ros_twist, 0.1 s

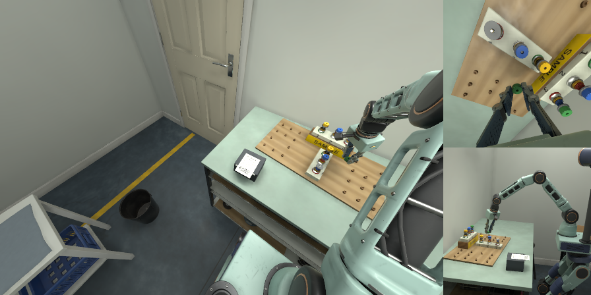R 640 -49 116, 22 -22 -95, 72 69 1, 24. Base. Camera -20 181 672, 50 38 -78, 61 -80 0

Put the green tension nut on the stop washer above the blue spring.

twist: {linear: {x: -0.160, y: 0.151, z: 0.026}, angular: {x: 0.00, y: 0.00, z: 0.00}}
gripper: {position: 0.017}
cmd_vel: {linear: {x: 0.000, y: 0.000}, angular: {z: 0.00}}
